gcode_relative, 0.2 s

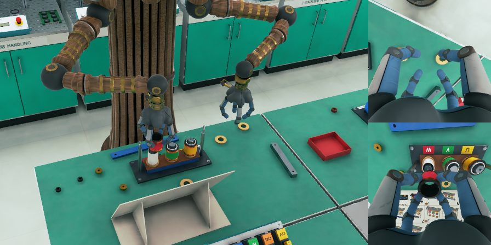R 639 -111 215, 1 0 -100, 64 77 0, 55, tips 0 -38 178, 38 0 179, 0 37 178, -37 0 178. L 446 356 95, 0 -1 -100, -96 28 0, 68, tips 0 44 179, 44 0 179, 0 -44 179, -44 0 179. Base. Camera 1941 -466 1478, -71 26 -65, 30 95 6

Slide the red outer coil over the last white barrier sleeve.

T1 G91 G1 X-16.1 Y-2.2 Z-9.6 A0.0 B0.0 C0.0 S40.7
T2 G91 G1 X-2.2 Y30.6 Z-20.8 A-0.1 B-0.2 C0.8 S68.1
